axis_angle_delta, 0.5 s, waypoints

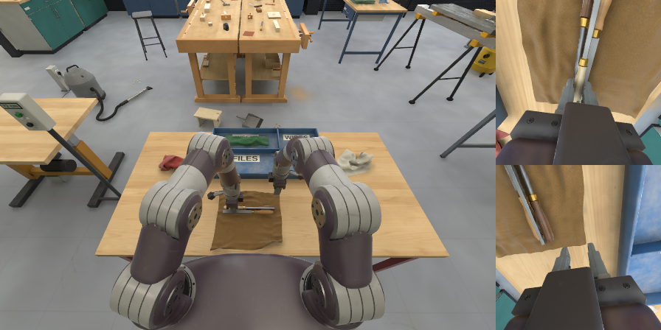R 500 -138 879, 1 0 -100, 100 0 1, 36. L 425 65 840, 0 0 -100, -100 2 0, 19. Base. Head 0 52. Camera 19 0 1683, 61 0 -79, 0 -100 0

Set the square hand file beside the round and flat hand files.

right position: 0.0 0.1 0.0; rotation: -0.99 -0.10 -0.04 0.1
left position: -0.1 0.0 -0.4; gripper: 1.2
